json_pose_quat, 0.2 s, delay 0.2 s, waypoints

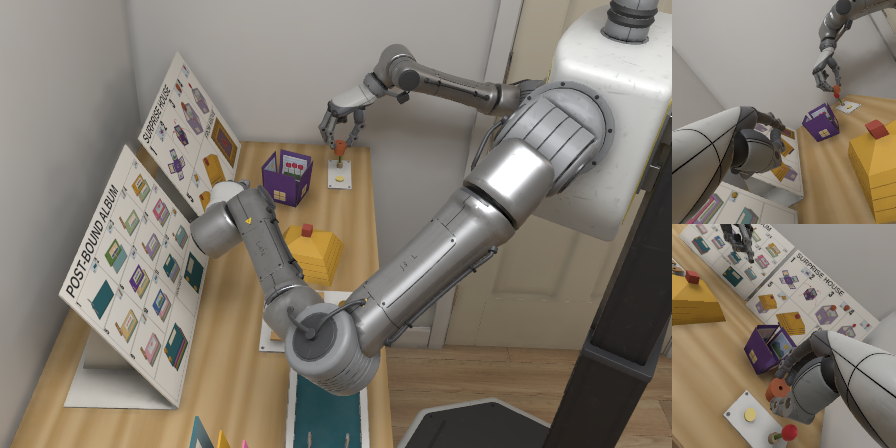R 630 -208 119, 8 7 -99, 70 71 11, 24, tips 15 29 134, 25 70 135, 6 69 135, -11 45 62. L 633 194 133, 28 -42 -86, -48 72 -51, 0, tips 27 -85 102, 31 -119 131, 5 -43 70, -11 -41 64. Base. Camera -61 1054 975, 38 -70 -61, -85 -52 6
{"right": {"position": [0.630, -0.208, 0.119], "rotation": [0.026, 0.380, 0.924, 0.047], "gripper": 0.024, "thumb": [0.015, 0.029, 0.134], "index": [0.025, 0.070, 0.135], "middle": [0.006, 0.069, 0.135], "ring": [-0.011, 0.045, 0.062]}, "left": {"position": [0.633, 0.194, 0.133], "rotation": [0.076, -0.280, 0.923, -0.253], "gripper": 0.000, "thumb": [0.027, -0.085, 0.102], "index": [0.031, -0.119, 0.131], "middle": [0.005, -0.043, 0.070], "ring": [-0.011, -0.041, 0.064]}, "base": [0.000, 0.000, 0.000]}

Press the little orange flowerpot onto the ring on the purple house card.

{"right": {"position": [0.653, -0.170, 0.144], "rotation": [0.018, 0.327, 0.943, 0.050], "gripper": 0.010, "thumb": [0.016, 0.042, 0.131], "index": [0.024, 0.063, 0.133], "middle": [0.006, 0.064, 0.133], "ring": [-0.011, 0.046, 0.060]}, "left": {"position": [0.634, 0.194, 0.133], "rotation": [0.075, -0.276, 0.924, -0.254], "middle": [0.006, -0.043, 0.069], "ring": [-0.011, -0.040, 0.064]}}
